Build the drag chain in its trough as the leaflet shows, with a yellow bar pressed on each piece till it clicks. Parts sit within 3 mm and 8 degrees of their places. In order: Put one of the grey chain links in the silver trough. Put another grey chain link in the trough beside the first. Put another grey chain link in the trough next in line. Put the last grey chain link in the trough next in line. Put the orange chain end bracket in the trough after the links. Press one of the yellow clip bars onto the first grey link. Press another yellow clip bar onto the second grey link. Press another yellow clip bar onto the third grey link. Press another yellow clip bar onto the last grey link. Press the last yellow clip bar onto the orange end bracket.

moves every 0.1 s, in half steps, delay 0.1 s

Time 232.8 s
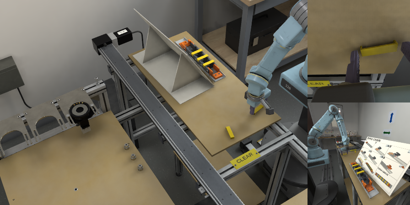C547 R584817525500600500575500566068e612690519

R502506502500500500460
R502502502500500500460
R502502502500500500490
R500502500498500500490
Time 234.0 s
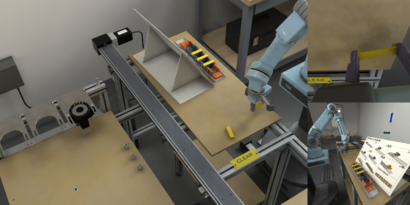C547 R583810527500600499575501566058e617685521

R440470594500506502500
R429486611500506500500
R428496615500506500500
R427500619500506502500
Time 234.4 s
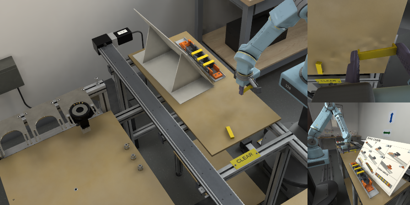C547 R571803546499600499577501563058e612683531

R425500620498506502500e435524561
R428500615498506502500
R426500618500506502500
R427500619500506502500
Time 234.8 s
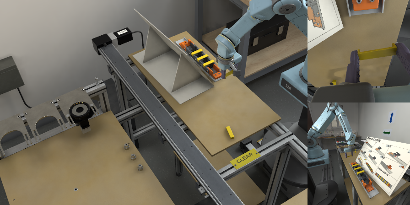C547 R555803571498600498580502560058e598688544

R426502618498506502500
R426502616498506502500
R426500618500506502500
R428500615500506502500
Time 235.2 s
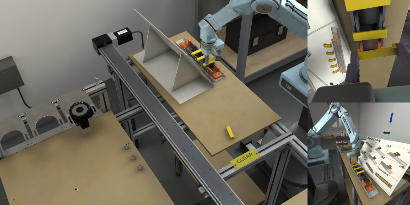C547 R538803597497600498583504556058e585697560

R432502612498506502500
R436506605498506502500
R445512587500506502500
R463518557500504502500
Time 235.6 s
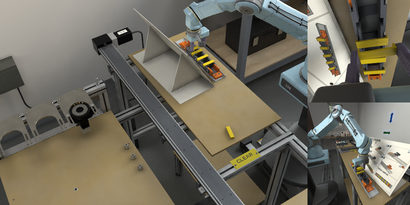C547 R522804624496600497585505552058e574713580

R481522526e485532517
R493514508
hold
hold
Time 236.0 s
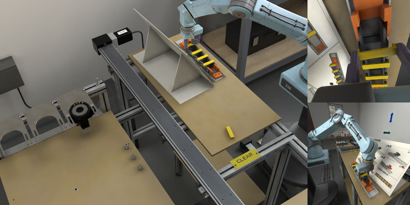C547 R518807630496600497586505551058e572717583

R498504498
R495510497
R495512497500500498500
R495510497
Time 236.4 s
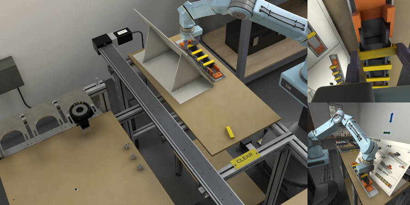C547 R517809629496600497586505551058e571718583

R498512500503500495500
R500514500505500493500
R500518500503500493500
R500520500
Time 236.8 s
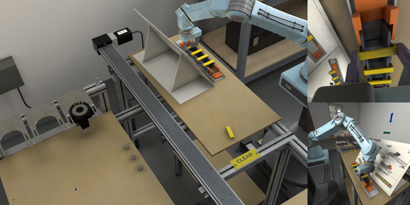C547 R517811629500600500586500551058e570721582

R500520500
hold
R500508500
R502498502
R502496502
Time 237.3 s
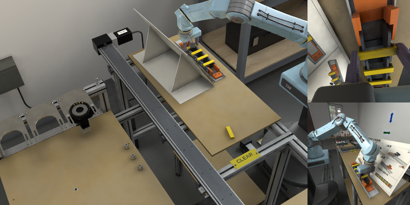C547 R517811629501600500586499551058e569722581

hold
hold
hold
R500498500
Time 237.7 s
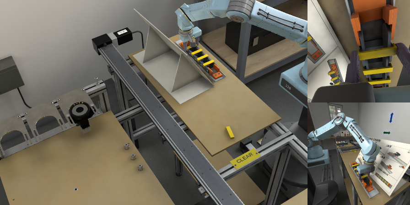C547 R517811629501600499586500551058e570721582

hold
R500498500
hold
R500498500
hold
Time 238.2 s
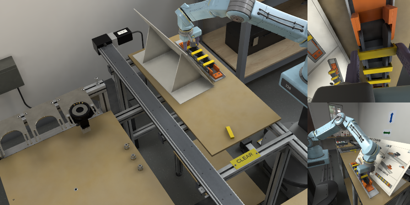C547 R517810629501600499586500551058e570721582

hold
R500504500
R500506500500500500510
hold
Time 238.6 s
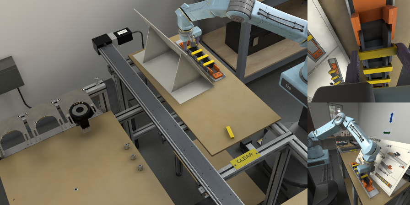C547 R517810629501600499586500551058e570721582

R500502500
hold
R498498500
R496486499
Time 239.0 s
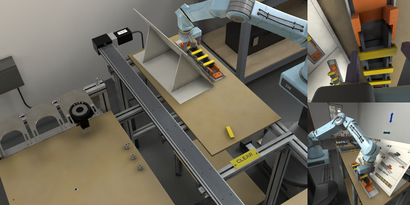C547 R517811629501600499586500551068e570721582

R495474497
R504468489500498500500
R518470478500496500500
R539478453500490500500
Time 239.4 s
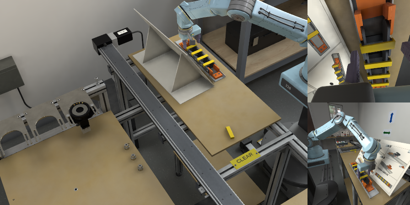C547 R517806628500600499586500552068e571718581

R561484428500484500500
R573490407500478500500
R577496398500476500500
R574500393500474500500e547442433
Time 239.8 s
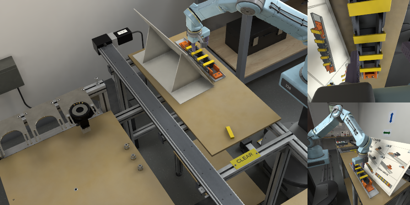C547 R531803612500600499578500563068e581701567

R571500389500474500500
R564500386500474498500
R560500385500472498500
R555500380500468500500
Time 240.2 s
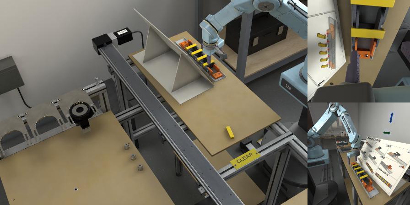C547 R545803591500600499566501575068e589693557

R548500380500468500500
R544500376500468500500
R537500374500468500500
R529500373500466500500
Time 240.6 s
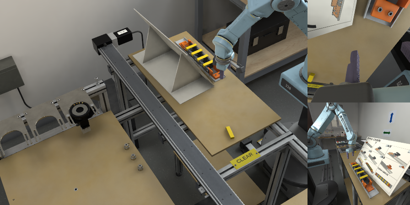C547 R556803564500600500546500589068e600686545

R521500375500464500500
R516500370500464500500
R509500369500464500500
R502500371500464498500
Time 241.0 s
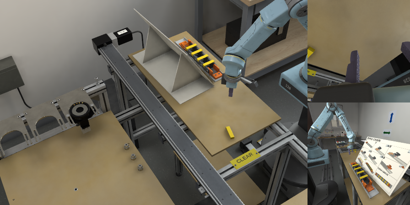C547 R562802533499600500518500598068e610685528

R494502375500464500500e519524437
R490504375500462500500
R486510384500466500500
R484522405500472500500
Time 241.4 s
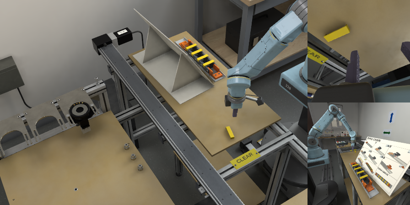C547 R561803508500600500493500600068e613690518

R486534425498478500500
R491536459498488500500
R495530485
R498518498
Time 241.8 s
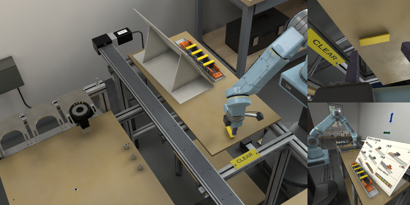C547 R559810492500600500477500597068e610699510

R498506502500500500500
hold
R500500500
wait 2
R500502500
hold
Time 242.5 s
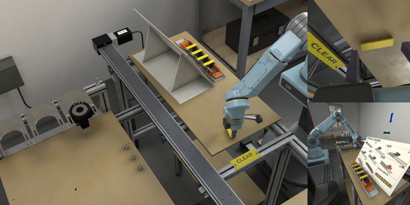C547 R558811492500600500476500597068e609699510

hold
hold
R502514502
R502528502498498500500
